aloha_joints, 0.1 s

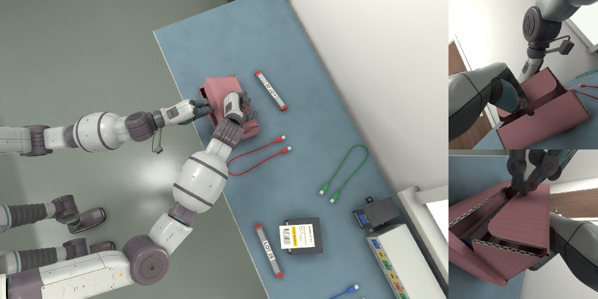R joints 81 9 -58 61 60 -39 -73, 969 133 888, 72 3 -69, -4 100 0, 19, tips 21 30 154, 23 86 154, 9 54 93. L joints 32 13 -15 107 -33 -29 44, 815 162 911, 81 3 -59, -59 -1 -81, 0, tips 20 -50 153, 25 -64 154, 9 -55 87. Torso joints 476. Base. Camera 701 -287 2123, 9 23 -97, 94 -35 1
[0.557, 0.220, -0.267, 1.861, -0.573, -0.506, 0.764, 0.00, 0.020, -0.050, 0.153, 0.025, -0.064, 0.154, 0.009, -0.055, 0.087, 1.422, 0.156, -1.006, 1.057, 1.053, -0.679, -1.268, 0.16, 0.021, 0.030, 0.154, 0.023, 0.086, 0.154, 0.009, 0.054, 0.093, 0.476, 0.000, 0.000, 0.000]

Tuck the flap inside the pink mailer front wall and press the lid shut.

[0.553, 0.222, -0.268, 1.863, -0.584, -0.503, 0.776, 0.00, 0.022, -0.059, 0.150, 0.026, -0.058, 0.152, 0.009, -0.055, 0.083, 1.380, 0.180, -1.013, 1.116, 0.956, -0.580, -1.255, 0.16, 0.024, 0.030, 0.154, 0.023, 0.086, 0.155, 0.008, 0.055, 0.092, 0.475, 0.000, 0.000, 0.000]
